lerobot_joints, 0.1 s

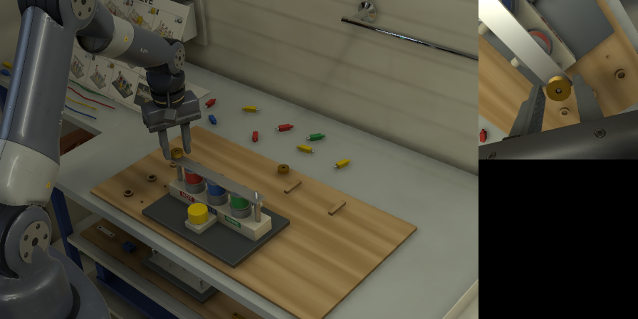R joints -25 43 83 0 53 -50, 499 207 894, 1 1 -100, -97 26 0, 34. Torso joints 500. Base. Camera -160 -925 1768, 48 66 -57, 78 -62 -7
{"j1.pos": -25.0, "j2.pos": 43.5, "j3.pos": 82.8, "j4.pos": 0.4, "j5.pos": 53.1, "j6.pos": -50.4, "grip.pos": 31, "t1.pos": 500.4, "forward.pos": 0.0, "left.pos": 0.0, "turn_left.pos": 0.0}

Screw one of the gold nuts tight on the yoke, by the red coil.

{"j1.pos": -25.0, "j2.pos": 43.4, "j3.pos": 82.8, "j4.pos": 0.2, "j5.pos": 53.0, "j6.pos": -78.2, "grip.pos": 31, "t1.pos": 500.4, "forward.pos": 0.2, "left.pos": 0.0, "turn_left.pos": 0.0}
